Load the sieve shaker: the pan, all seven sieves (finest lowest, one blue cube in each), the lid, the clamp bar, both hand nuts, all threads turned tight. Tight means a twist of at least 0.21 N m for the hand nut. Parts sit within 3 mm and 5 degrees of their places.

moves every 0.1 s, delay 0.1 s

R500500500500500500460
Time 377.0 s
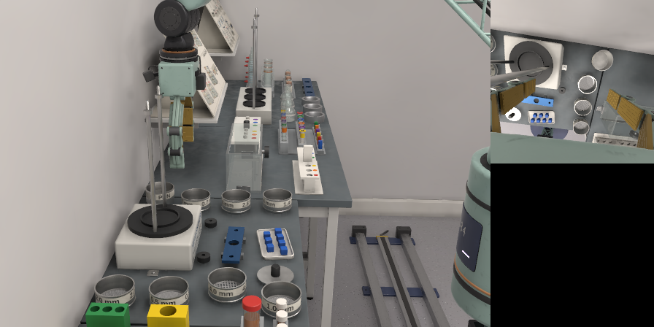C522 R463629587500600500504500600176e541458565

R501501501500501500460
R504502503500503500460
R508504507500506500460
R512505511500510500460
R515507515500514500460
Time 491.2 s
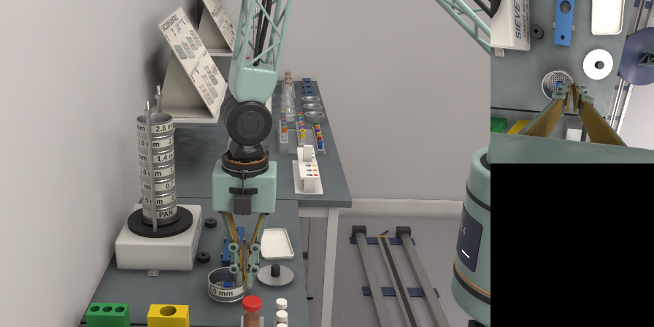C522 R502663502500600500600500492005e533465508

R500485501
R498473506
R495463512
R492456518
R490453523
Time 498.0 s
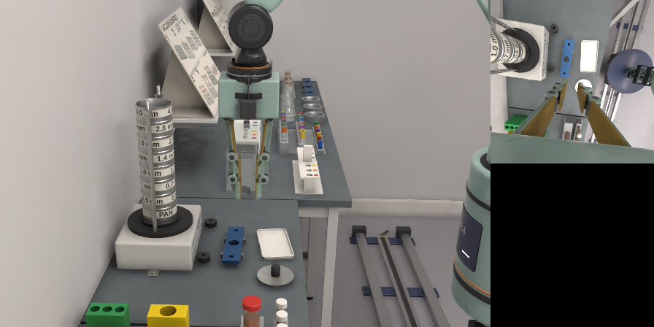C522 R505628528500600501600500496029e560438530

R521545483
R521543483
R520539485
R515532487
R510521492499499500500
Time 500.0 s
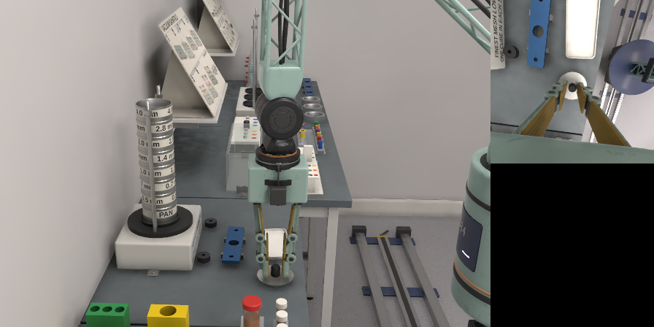C522 R519666517500600500600500498029e532464519

hold
hold
R500500500500500500484
hold
hold
hold
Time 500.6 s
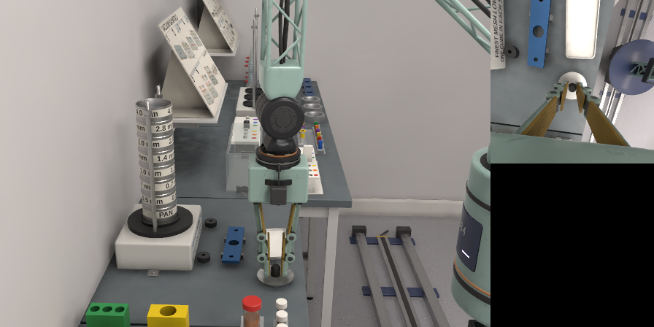C522 R519666517500600500600500498019e532464519

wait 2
R500500500500500500492
R500499500
R500496500
R500490500
R499479501
R498467502
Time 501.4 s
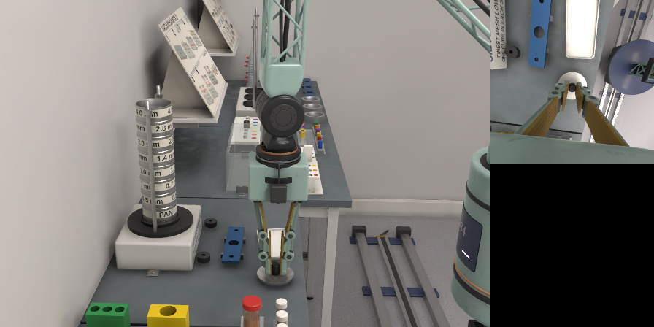C522 R519664517500600500600500498019e534462519

R495457503
R491451506
R487450509
R483451512
R478453515500501500500
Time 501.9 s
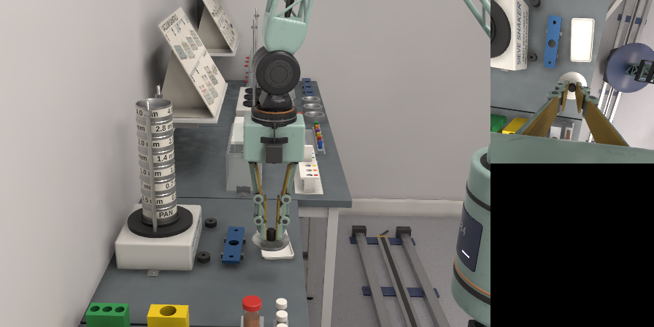C522 R515642520500600500600500498019e551445523

R476455517
R474456518
R473457518
R473456518501501500500
R473456519
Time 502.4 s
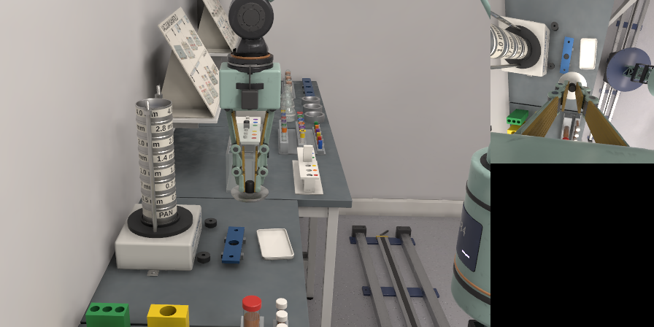C522 R503618528500600499600500497019e566434531

R474457519
R474457519
R473457518
R473457518501501500500
R473456518
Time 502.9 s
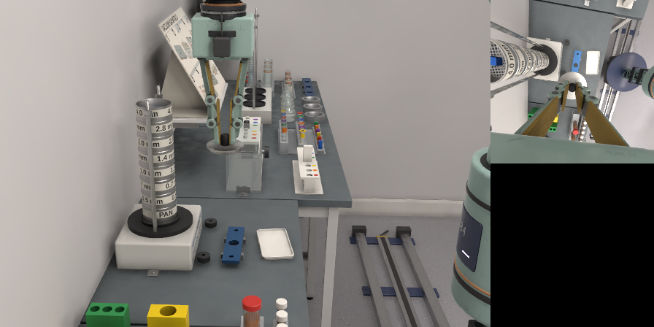C522 R490595537500600499600500496019e575428536

R473456519
R474462517
R474470516
R477482513
R481493509
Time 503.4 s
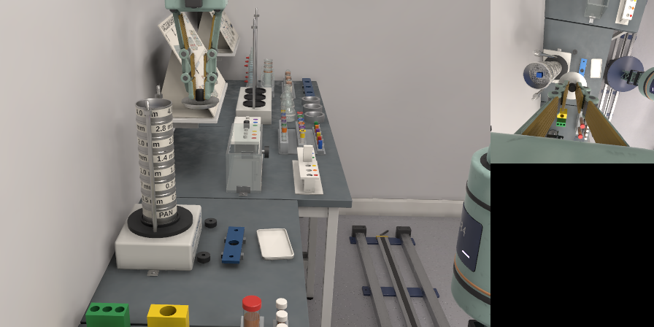C522 R477574546501600500600499496019e577428539

R487501505
R493501502
hold
hold
hold
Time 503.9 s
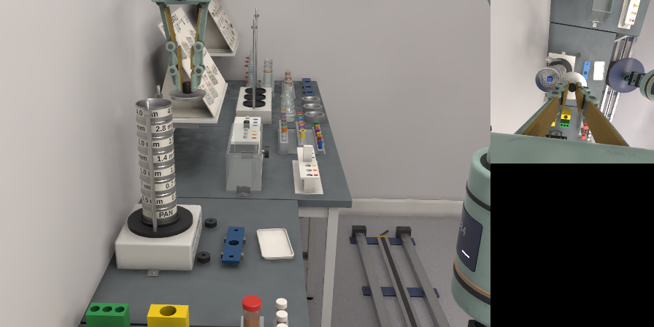C522 R471572549501600500600500496019e573430540

R494501500
R486501500
R475502501
R467502501
R464502501
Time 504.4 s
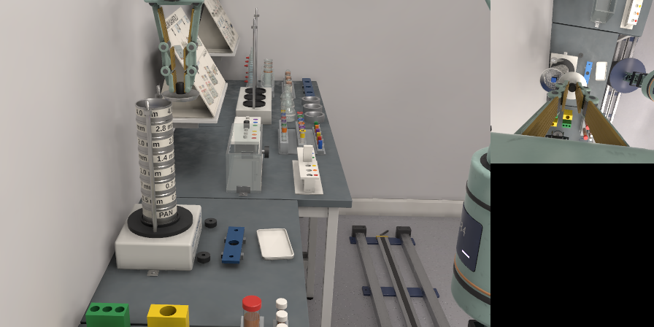C522 R466573549501600500600499496019e569432540

R468503501
R479506501
R490510501
R497510500
R500508500
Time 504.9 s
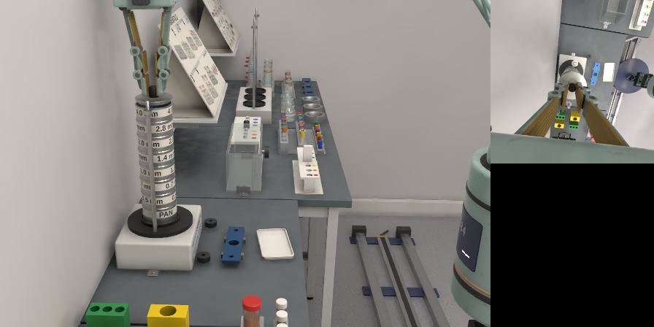C522 R453575549502600500600498496019e558440541

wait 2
R500500500
hold
R500500500500500500540
R500500500500500500540
R500499500500500500540
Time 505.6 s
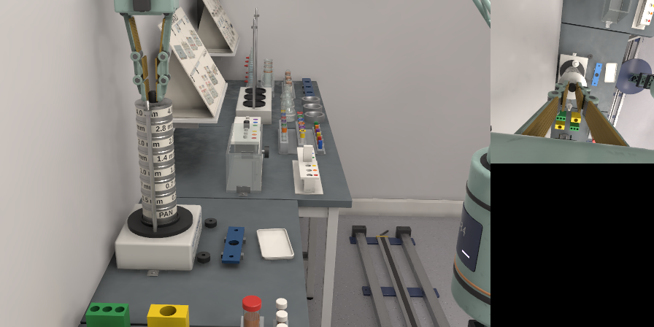C522 R453578549500600500600500496019e557440541

R500499500500500500540
R500497500500500500540
R500493500500500500540
R500487500500500500540
R502478499500500500540
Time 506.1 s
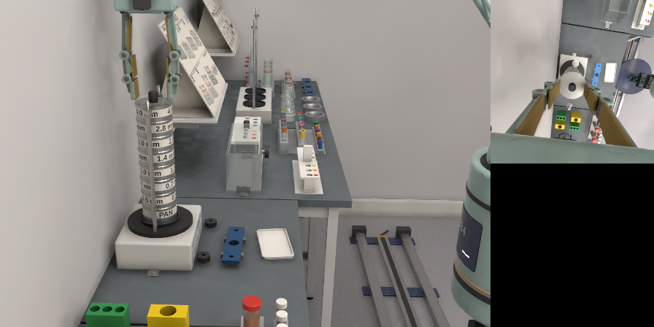C522 R453576549500600500600500496072e558439541

R505473498500498500540
R514479495500495500540
R523489493500493500540
R534497490500489500540
R540501488500485499532
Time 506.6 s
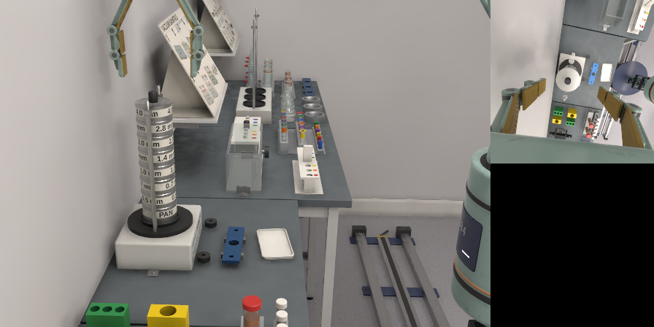C522 R458566548499600500600501502143e566434540

R542508488500482499500
R538516489500481499500
R533524493500481498500
R528530495499482498500
R521538498499482498500
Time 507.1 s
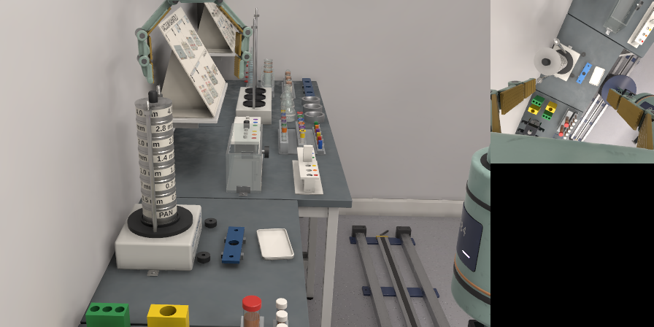C522 R478572542499600501594501533175e579426537

R517542500500481499500
R511548502500481499500
R509552504500482499500
R508553505500482500500
R508553504500482500500
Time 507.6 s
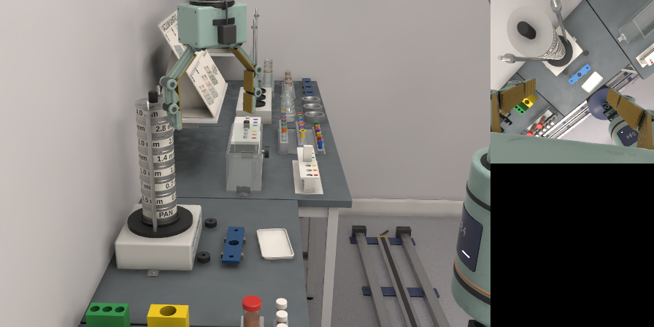C522 R486595542500600500578500563175e572430538

R508552504500481500500
R507553505500481501500
R509553505500482501500
R509552504500482501500
R508553504500481501500
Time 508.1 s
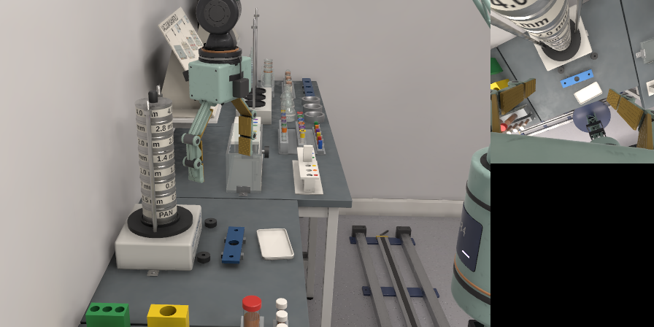C522 R490623545501600500552500585175e556441540

R508553504501481501500
R508551504501482501500
R507549503500483501500
R507542504500486500500
R505533503500489501500
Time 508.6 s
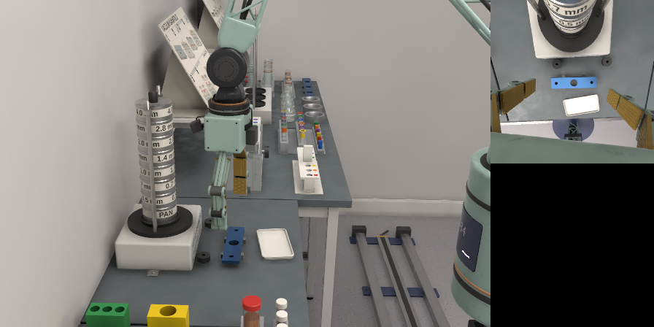C522 R494651546500600500520500598175e538457543

R503522502500492501500
R502513501501495501500
R501506501
hold
hold
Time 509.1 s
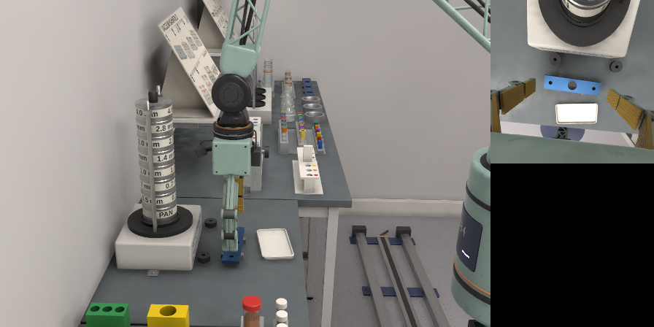C522 R496662547500600500507500600175e531465544

hold
R499505500
R499512500
R499518500
R500519500
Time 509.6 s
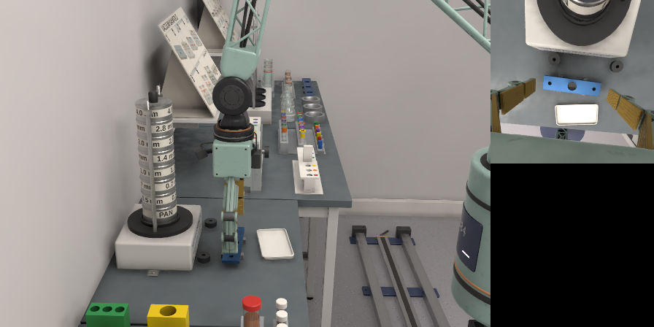C522 R496664548500600500507500600175e529466544

R500517500
R500513500
R500507500
hold
hold
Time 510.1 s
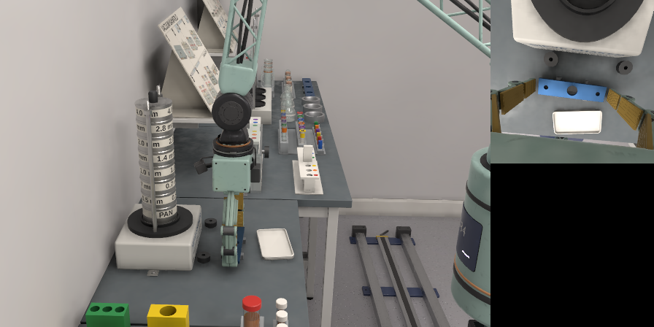C522 R495672548500600500507500600175e524473545

R500500500
R500500500500500500477
hold
hold
hold
hold
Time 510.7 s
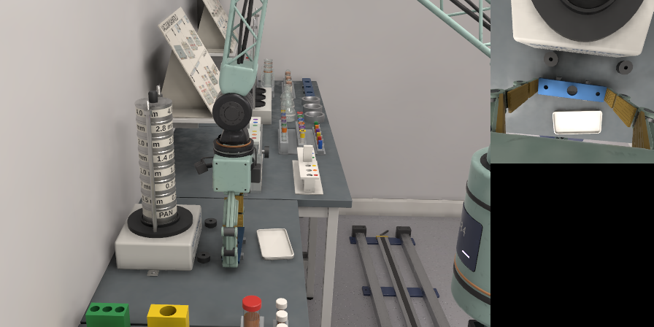C522 R496672548500600500507500600159e524473545

hold
R500500500500500500492
hold
R500498500
R500493500
R500486500
R498474500
R495463500
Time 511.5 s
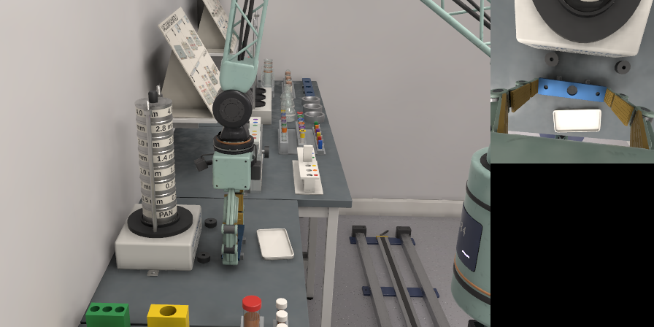C522 R496669548499600500507500600159e526470545

R491454500
R488451501
R486449501499499499500
R485449501
R485449501
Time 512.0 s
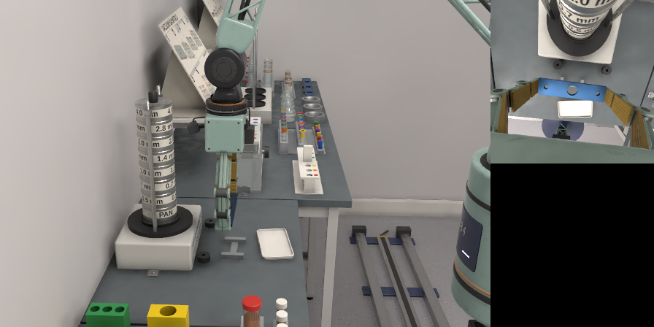C522 R491646548499600500507500600159e541454543

R486449501
R486449501
R486449501
R485450501500499499500
R485449501
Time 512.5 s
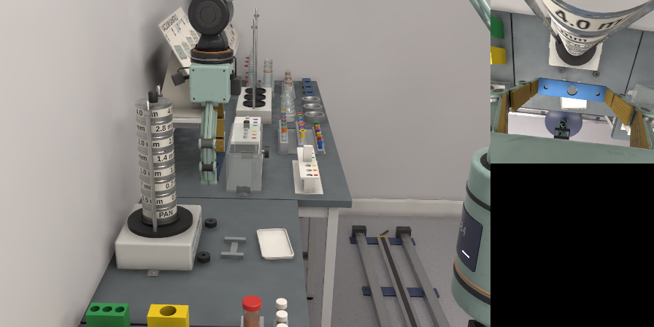C522 R484619548500600500506500600159e556441542

R486449500
R486449500
R484450501
R481453501500499500500
R478458501
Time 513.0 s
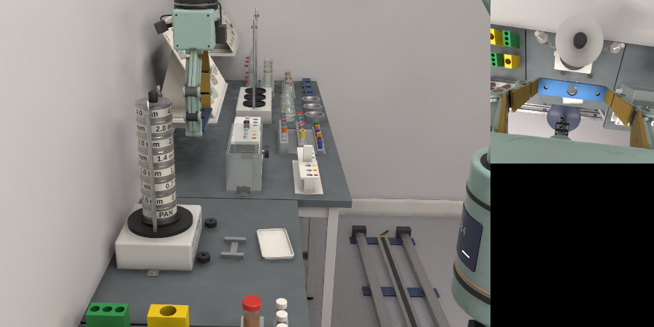C522 R476592549500600500506500600159e567433541

R476466500
R479477500
R486487500
R493496500
hold
